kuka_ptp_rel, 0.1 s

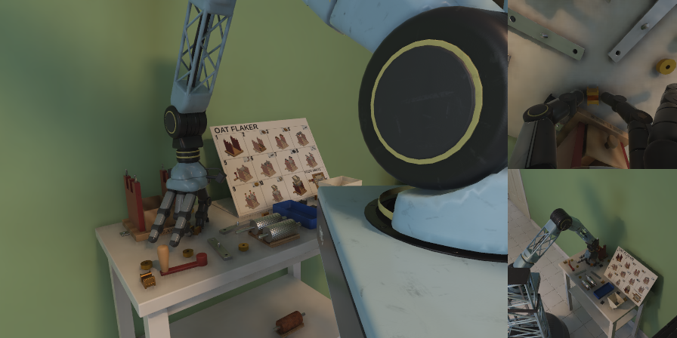R joints 58 44 7 106 -10 31 -115, 459 -513 824, 0 0 -100, 32 95 0, 29, tips 0 -27 175, 30 123 158, 0 25 178, -30 125 157. Torso joints 504. Base. Camera 216 295 1155, 9 -97 -22, -100 -9 -4

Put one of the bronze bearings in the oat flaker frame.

PTP_REL {A1 0.19, A2 0.03, A3 0.19, A4 -0.08, A5 0.25, A6 0.17, A7 -0.03}
GRIP(26.1)
SET_thumb({thumb_x 0.0, thumb_y 2.6, thumb_z 0.4})
SET_middle({middle_x 0.0, middle_y -3.2, middle_z 0.5})
